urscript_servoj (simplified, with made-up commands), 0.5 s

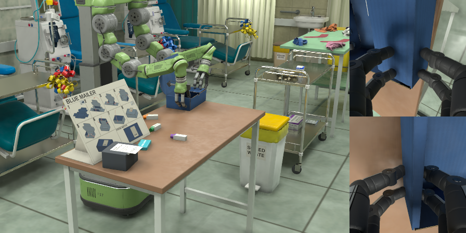R joints 0 9 40 59 61 -135 -37, 560 -154 32, 2 19 -98, 0 98 19, 3, tips 18 -8 142, 18 11 141, -18 10 142, -18 -9 142. L joints 0 14 33 61 84 -137 -30, 566 72 74, -2 -51 -86, 3 86 -51, 36, tips 18 25 146, 18 -27 147, -18 -25 146, -18 24 147. Torso joints 688. Base. Camera 1569 -2399 794, -41 86 -32, 90 43 0
right: servoj([0.0087, 0.1497, 0.6903, 1.0294, 1.0690, -2.3478, -0.6437])
right: rq_move(249)
right: set_thumb([0.018, -0.008, 0.142])
right: set_index([0.018, 0.011, 0.141])
right: set_middle([-0.018, 0.010, 0.142])
right: set_ring([-0.018, -0.009, 0.142])
left: servoj([0.0028, 0.2519, 0.5821, 1.0690, 1.4621, -2.3908, -0.5251])
left: rq_move(183)
left: set_thumb([0.018, 0.025, 0.146])
left: set_index([0.018, -0.027, 0.147])
left: set_middle([-0.018, -0.025, 0.146])
left: set_ring([-0.018, 0.024, 0.147])
set_torso([0.688])
set_base([0.000, 0.000, 0.0000])

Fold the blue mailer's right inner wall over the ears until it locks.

right: servoj([0.0081, 0.1543, 0.6608, 1.0242, 1.0512, -2.3194, -0.6648])
right: rq_move(255)
right: set_thumb([0.018, 0.014, 0.130])
right: set_index([0.018, -0.018, 0.125])
right: set_middle([-0.018, -0.020, 0.123])
right: set_ring([-0.018, 0.025, 0.120])
left: servoj([-0.1376, 0.2941, 0.5096, 1.0777, 1.1200, -2.3533, -0.5170])
left: rq_move(187)
left: set_thumb([0.018, 0.025, 0.147])
left: set_index([0.018, -0.024, 0.147])
left: set_middle([-0.018, -0.023, 0.146])
set_torso([0.687])
set_base([0.000, 0.000, 0.0006])
